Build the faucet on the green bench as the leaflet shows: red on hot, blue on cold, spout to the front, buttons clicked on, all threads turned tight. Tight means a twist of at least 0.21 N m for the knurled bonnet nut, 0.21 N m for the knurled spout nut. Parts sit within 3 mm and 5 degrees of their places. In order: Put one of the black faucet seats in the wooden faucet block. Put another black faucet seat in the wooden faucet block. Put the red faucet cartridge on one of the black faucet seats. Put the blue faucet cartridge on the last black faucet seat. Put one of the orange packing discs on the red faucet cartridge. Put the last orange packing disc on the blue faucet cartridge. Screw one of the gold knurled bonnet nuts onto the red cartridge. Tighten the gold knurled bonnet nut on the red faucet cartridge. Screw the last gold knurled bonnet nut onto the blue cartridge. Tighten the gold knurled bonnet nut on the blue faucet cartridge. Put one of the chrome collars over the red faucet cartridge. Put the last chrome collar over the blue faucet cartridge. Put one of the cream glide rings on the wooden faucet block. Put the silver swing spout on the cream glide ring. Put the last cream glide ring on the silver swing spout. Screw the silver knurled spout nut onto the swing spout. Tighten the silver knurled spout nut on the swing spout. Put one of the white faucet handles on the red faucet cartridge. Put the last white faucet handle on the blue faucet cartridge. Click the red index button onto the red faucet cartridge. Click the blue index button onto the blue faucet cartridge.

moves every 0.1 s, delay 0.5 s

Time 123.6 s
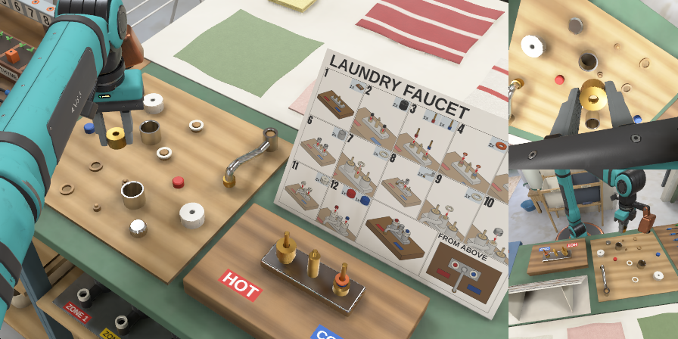C546 R445677439499600500401500483031

R563493460499464499500
R563493461499464499500
R563492461500465499500
R563492460500465499500
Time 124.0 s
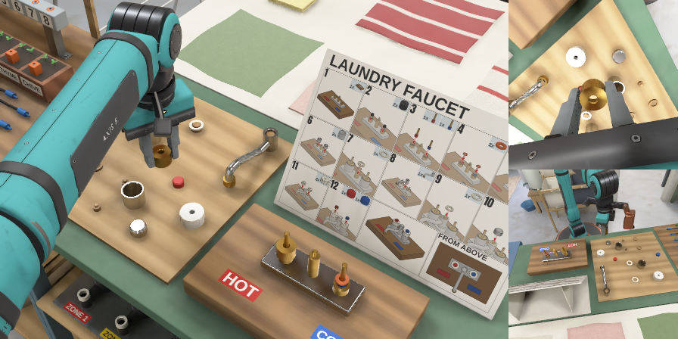C546 R465675426499600501416500446031

R563492460500465499500
R564493460499464499500
R563493461499462499500
R558494464499457499500
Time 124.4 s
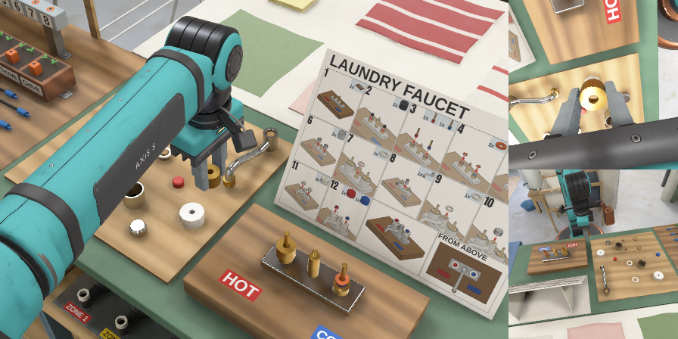C546 R486673414499600500444500417031

R551496468499454499500
R547500470500465499500
R544504473499480499500
R535509478
